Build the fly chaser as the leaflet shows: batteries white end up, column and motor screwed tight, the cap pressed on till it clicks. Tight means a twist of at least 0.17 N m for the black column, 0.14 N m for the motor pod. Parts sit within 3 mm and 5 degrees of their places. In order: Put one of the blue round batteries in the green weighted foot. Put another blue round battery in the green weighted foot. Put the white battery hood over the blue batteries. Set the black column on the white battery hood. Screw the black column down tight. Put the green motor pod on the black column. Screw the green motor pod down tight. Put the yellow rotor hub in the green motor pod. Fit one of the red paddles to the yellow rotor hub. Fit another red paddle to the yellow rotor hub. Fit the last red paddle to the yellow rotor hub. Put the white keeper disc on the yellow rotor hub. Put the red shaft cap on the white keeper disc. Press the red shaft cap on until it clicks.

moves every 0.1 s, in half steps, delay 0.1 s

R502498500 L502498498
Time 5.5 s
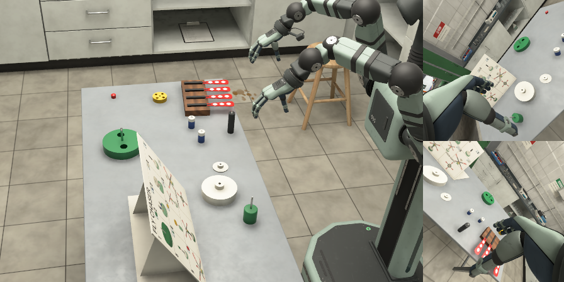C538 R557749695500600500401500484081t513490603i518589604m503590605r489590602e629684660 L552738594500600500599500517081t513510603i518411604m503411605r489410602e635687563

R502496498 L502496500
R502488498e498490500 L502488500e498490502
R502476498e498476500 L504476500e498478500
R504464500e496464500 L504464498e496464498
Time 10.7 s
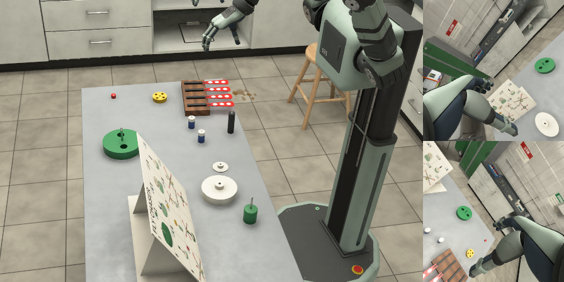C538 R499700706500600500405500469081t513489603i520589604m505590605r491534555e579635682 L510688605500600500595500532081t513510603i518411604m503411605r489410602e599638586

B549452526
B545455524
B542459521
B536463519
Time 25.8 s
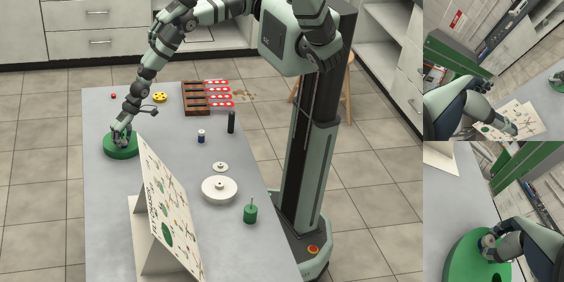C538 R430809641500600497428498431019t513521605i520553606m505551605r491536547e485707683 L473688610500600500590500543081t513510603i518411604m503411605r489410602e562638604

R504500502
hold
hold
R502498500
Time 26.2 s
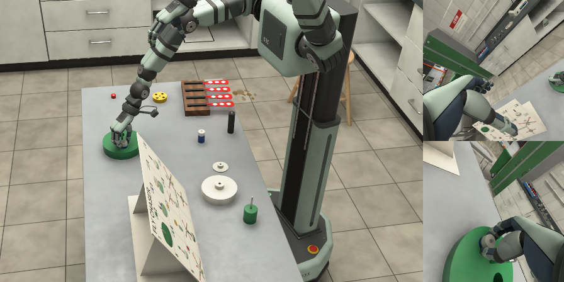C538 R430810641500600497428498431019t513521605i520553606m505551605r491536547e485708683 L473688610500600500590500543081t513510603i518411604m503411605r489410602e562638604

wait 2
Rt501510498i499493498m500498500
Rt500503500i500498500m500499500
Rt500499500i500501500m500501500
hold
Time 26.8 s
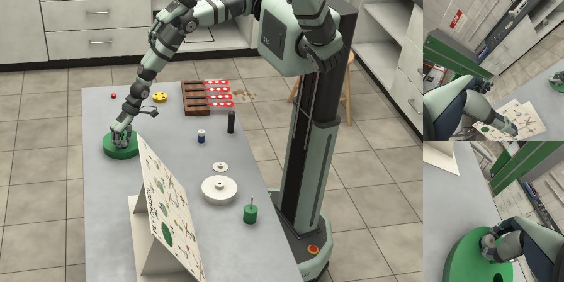C538 R430810641500600497428498431020t513520605i520554606m506552606r491536547e485708683 L473688610500600500590500543081t513510603i518411604m503411605r489410602e562638604

Rt500499500i500501500m500501500
Ri500501500m500501500
Rt500497500i500503500m500504500
Rt500494499i500507499m500509499r500499502
Rt500492500i500510500m500512500r500499504
Rt500492500i500510500m500511500r500498505
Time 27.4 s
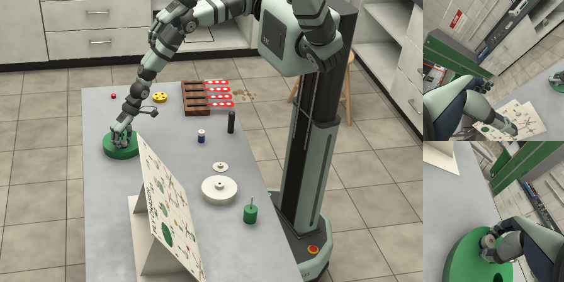C538 R430810641500600497428498431028t512516605i520558606m506556605r491535548e485708683 L473688610500600500590500543081t513510603i518411604m503411605r489410602e562638604

Rt500496500r500499505
Rt500499500r500499504
Rr500500503
hold
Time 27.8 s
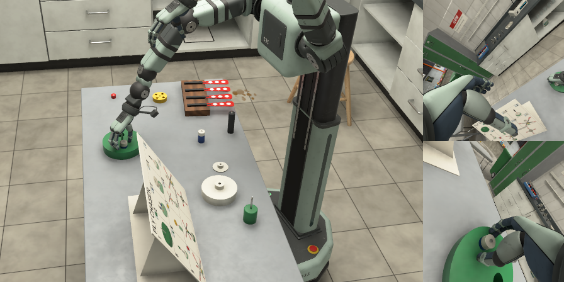C538 R430810641500600497428498431045t512510605i520567606m506567605r491534553e485708683 L473688610500600500590500543081t513510603i518411604m503411605r489410602e562638604

Rt500501500
R502496500
R502494500
R504490500
R504484500
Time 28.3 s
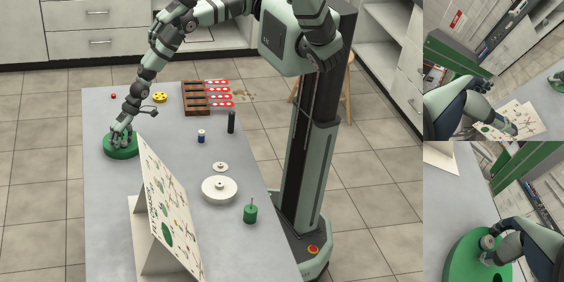C538 R430810641500600497428498431044t512511605i520568606m506567605r491534555e485708683 L473688610500600500590500543081t513510603i518411604m503411605r489410602e562638604

R502466500
R502450502
R506438503500498502500
R516438503500496500500
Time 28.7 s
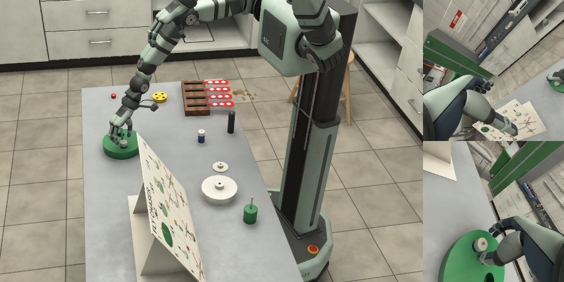C538 R430802641500600497428498431044t512511605i520568606m506567605r491534555e485701682 L473688610500600500590500543081t513510603i518411604m503411605r489410602e562638604

R531446509500492500500
R549462517500486500500
R568482522502480500500
R586496528502474500500
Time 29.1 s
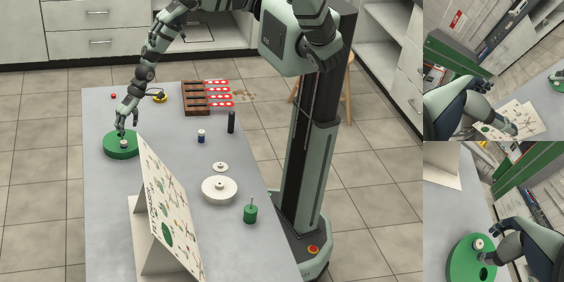C538 R437793644499600497433498426044t512511605i520568606m506567605r491534555e486688682 L473688610500600500590500543081t513510603i518411604m503411605r489410602e562638604

R597504533502472500500
R605510536500470500500
R607514534500468500500
R607514534500468498500
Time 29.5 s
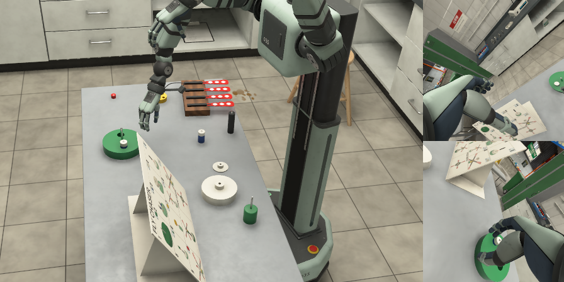C538 R457794650499600498450498413044t512511605i520568606m506567605r491534555e489682681 L473688610500600500590500543081t513510603i518411604m503411605r489410602e562638604

R607512534502468498500
R607512534502468500500
R605514534500470500500
R599514533500472500500e497526494
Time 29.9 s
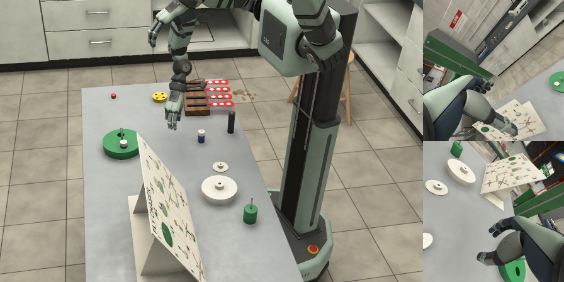C538 R479797657500600499471499404044t512511605i520568606m506567605r491534555e489683680 L473688610500600500590500543081t513510603i518411604m503411605r489410602e562638604

R586512530500474500500
R570508523502478500500
R547504516500486500500
R531504509500492500500
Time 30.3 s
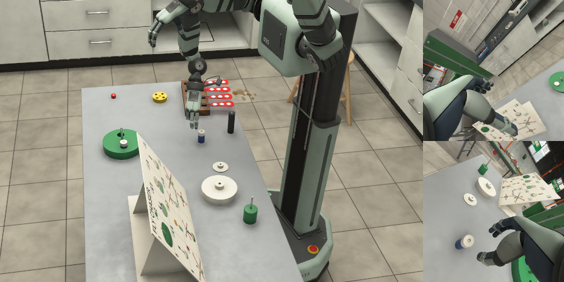C538 R496800663499600500488500401044t512511605i520568606m506567605r491534555e488688679 L473688610500600500590500543081t513510603i518411604m503411605r489410602e562638604

R514502505
hold
hold
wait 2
R504504500
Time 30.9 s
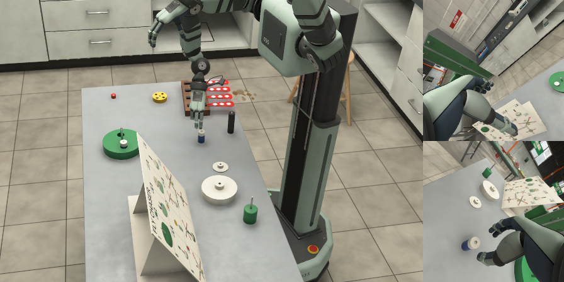C538 R498800664500600500490500401044t512511605i520568606m506567605r491534555e488689679 L473688610500600500590500543081t513510603i518411604m503411605r489410602e562638604

R506512499
R506522497
R507532495
R506536497
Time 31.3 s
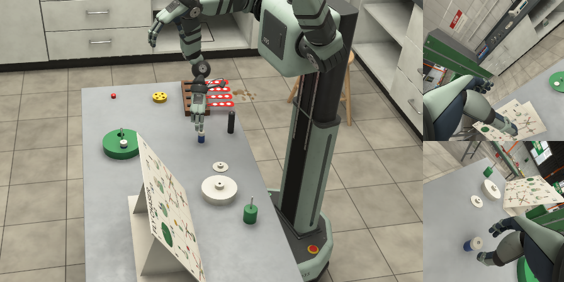C538 R499803663499600500490500401044t512511605i520568606m506567605r491534555e487692679 L473688610500600500590500543081t513510603i518411604m503411605r489410602e562638604

R506534499
R504530500
R504526500
R502518500
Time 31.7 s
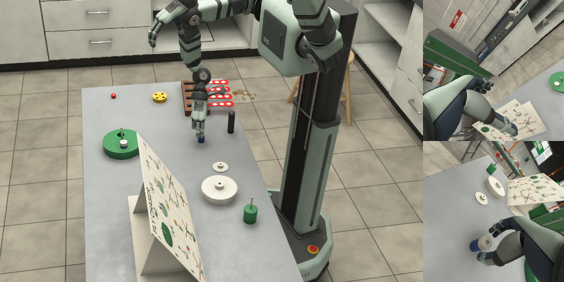C538 R500811663500600500490500401044t512511605i520568606m506567605r491534555e487699679 L473688610500600500590500543081t513510603i518411604m503411605r489410602e562638604

R502510502
R502504502
hold
hold
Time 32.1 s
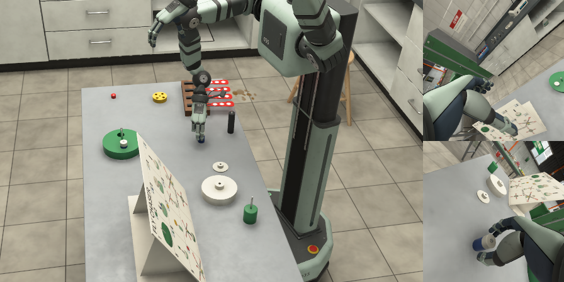C538 R500813663500600500490500401044t512511605i520568606m506567605r491534555e487702679 L473688610500600500590500543081t513510603i518411604m503411605r489410602e562638604

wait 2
Rt500503500i500496500m500496500
Rt500505500i500494500m500495500
Rt500505500m500495500
Rt500505500i500494500m500495500
Rt500505500i500493500m500495500
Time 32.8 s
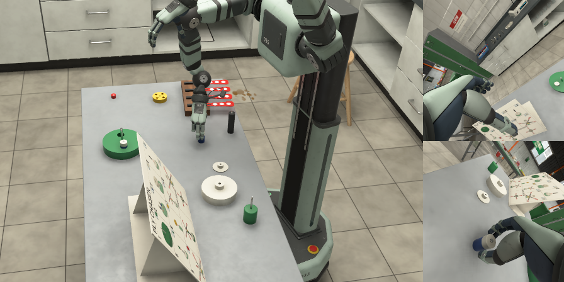C538 R500813663500600500490500401035t512515605i520562606m506562605r491534555e487702679 L473688610500600500590500543081t513510603i518411604m503411605r489410602e562638604

Rt500505500i500493500m500495500
Rt500505500i500493500m500495500
Rt500506500i500493500m500495500
Rt500501499i500497499m500495500
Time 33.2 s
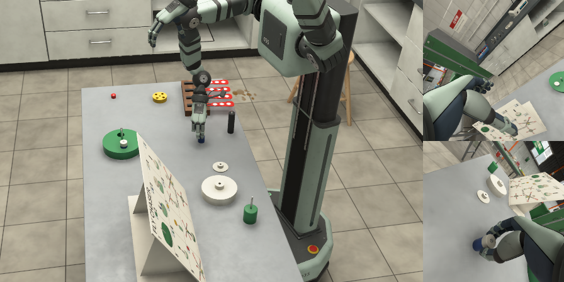C538 R500813663500600500490500401023t512520605i520555606m506556605r491534555e487702679 L473688610500600500590500543081t513510603i518411604m503411605r489410602e562638604

Rm500495500
Rm500495500
Rm500495500
Rt501504500i499498500m500499500
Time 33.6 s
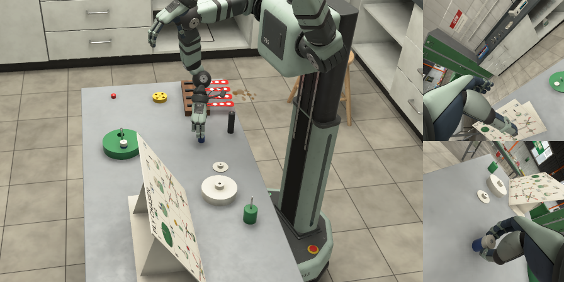C538 R500813663500600500490500401021t512518604i520554605m506551606r491534555e487702679 L473688610500600500590500543081t513510603i518411604m503411605r489410602e562638604

Rt501509498i499496499m500498498r500500499
Rt501511498r500500497
hold
R500498500i499494499m499496499
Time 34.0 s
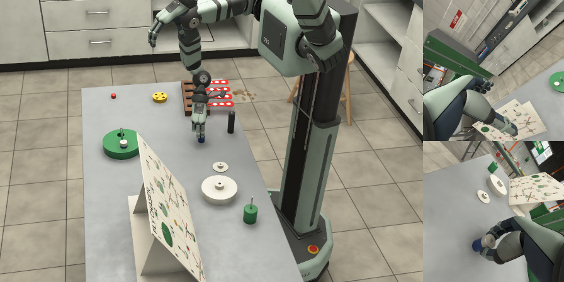C538 R500813663500600500490500401020t512520604i520554606m506551605r491534553e487702679 L473688610500600500590500543081t513510603i518411604m503411605r489410602e562638604

R500494500r500500498
R502488500i499493498r500500498
R504480500t500509498m500496498r500500498
R498474500t500510498r500500498
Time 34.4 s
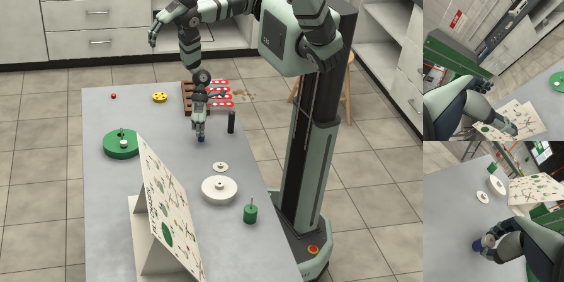C538 R500811663500600500490500401019t512520604i520553606m505550605r491534551e487701679 L473688610500600500590500543081t513510603i518411604m503411605r489410602e562638604

R490468499500502500500r500501498
R476466500500506500500r500501498
R458466498500512500500t501512498i499493498r500501498
R438468498500518500500m500496498
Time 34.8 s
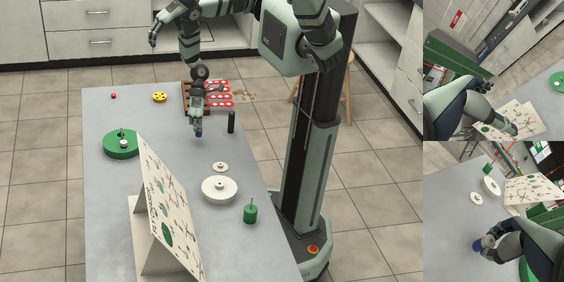C538 R496805662499600500487500401019t512520604i520553606m505550605r491535549e487695679 L473688610500600500590500543081t513510603i518411604m503411605r489410602e562638604

R418470496500522500500t501512497r500501499
R404470495500526500500
R398470493500528500500r500501499
R396468494500528500500
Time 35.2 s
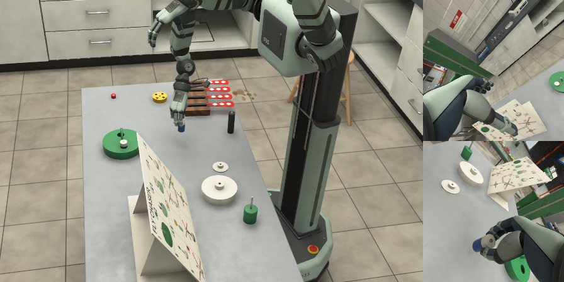C538 R478799661500600500471500404019t512521604i520553606m505550605r491536547e487686682 L473688610500600500590500543081t513510603i518411604m503411605r489410602e562638604

R396468494500528500500
R394470494500528500500
R396470494500528502500
R398472495500528502500
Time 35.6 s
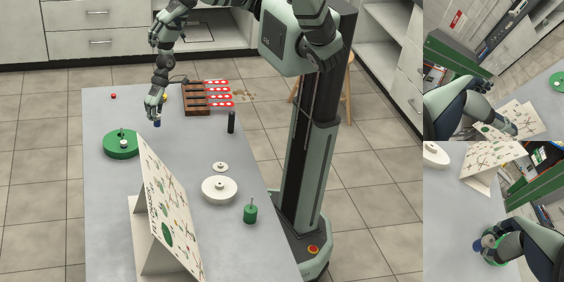C538 R456793660500600500452500412019t511521604i520553606m505550605r491536547e486681685 L473688610500600500590500543081t513510603i518411604m503411605r489410602e562638604

R402474493500528500500
R412482494500524500500
R426490495502522502500
R444504499502518502500
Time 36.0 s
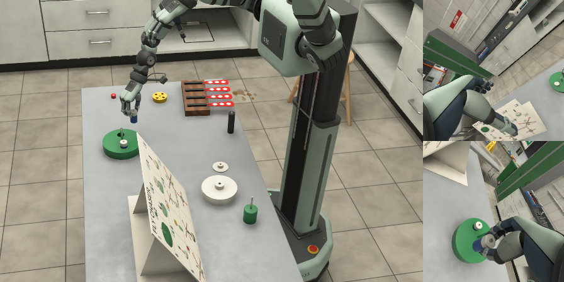C538 R437789659500600500438500422019t511521604i520553606m505550605r491536547e485681688 L473688610500600500590500543081t513510603i518411604m503411605r489410602e562638604

R460514498500512502500
R474522500500510500500
R480522498500508500500
R486522499
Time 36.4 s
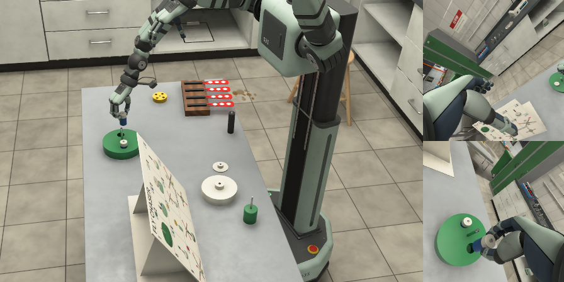C538 R427792658500600500429500429019t511521604i520553606m505550605r491536547e483687689 L473688610500600500590500543081t513510603i518411604m503411605r489410602e562638604

R494524499500502502500
R498522500500502502500
R502518500
R504514500
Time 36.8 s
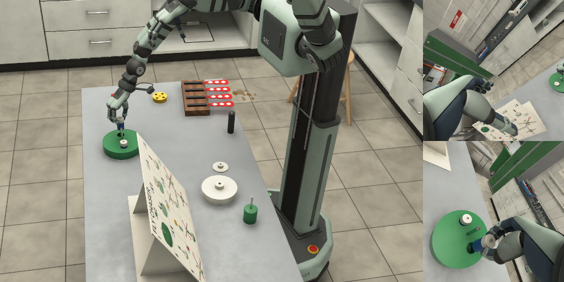C538 R425797658500600500428500431019t511521604i520553606m505550605r491536547e482693689 L473688610500600500590500543081t513510603i518411604m503411605r489410602e562638604

R502508500t502512498i498492498m500496499
hold
hold
hold
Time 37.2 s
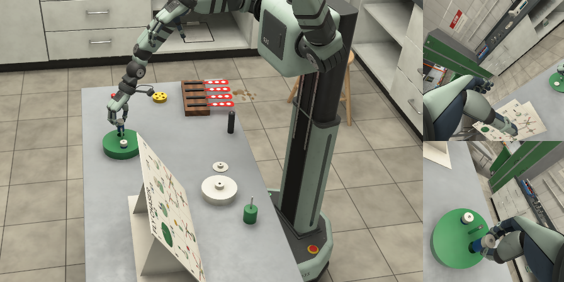C538 R425799658500600500428500431019t512521605i520553606m505551605r491536547e481695690 L473688610500600500590500543081t513510603i518411604m503411605r489410602e562638604

hold
hold
R504498500
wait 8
R502500500498500500500
R502502502
